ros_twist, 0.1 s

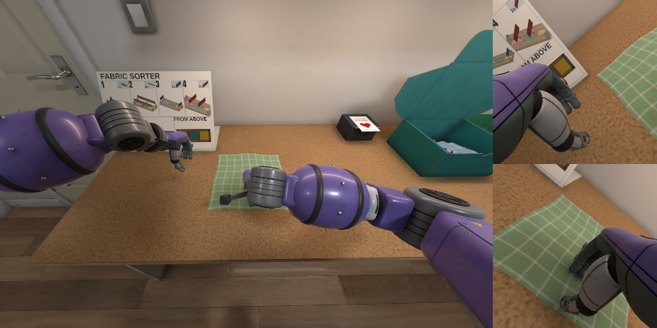R 477 -11 15, 2 1 -100, 99 10 2, 37, tips 15 21 124, 21 73 125, 4 73 125, -13 73 122. L 544 190 103, 2 -1 -100, -99 13 -2, 37, tips 15 -21 124, 21 -73 125, 4 -73 125, -12 -73 122. Base. Head 0 46. Camera 186 0 462, 70 0 -72, 0 -100 0

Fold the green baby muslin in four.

right_twist: {linear: {x: 0.000, y: 0.000, z: 0.000}, angular: {x: 0.00, y: 0.00, z: 0.00}}
right_gripper: {position: 0.041}
right_thumb: {thumb_x: 0.000, thumb_y: 0.000, thumb_z: 0.000}
right_index: {index_x: 0.000, index_y: 0.000, index_z: 0.000}
right_middle: {middle_x: 0.000, middle_y: 0.000, middle_z: 0.000}
right_ring: {ring_x: 0.000, ring_y: 0.000, ring_z: 0.000}
left_twist: {linear: {x: 0.000, y: 0.000, z: 0.000}, angular: {x: 0.00, y: 0.00, z: 0.00}}
left_gripper: {position: 0.037}
left_thumb: {thumb_x: 0.000, thumb_y: 0.000, thumb_z: 0.000}
left_index: {index_x: 0.000, index_y: 0.000, index_z: 0.000}
left_middle: {middle_x: 0.000, middle_y: 0.000, middle_z: 0.000}
left_ring: {ring_x: 0.000, ring_y: 0.000, ring_z: 0.000}
cmd_vel: {linear: {x: 0.000, y: 0.000}, angular: {z: 0.00}}
head: {pan: 0.00, tilt: 0.00}
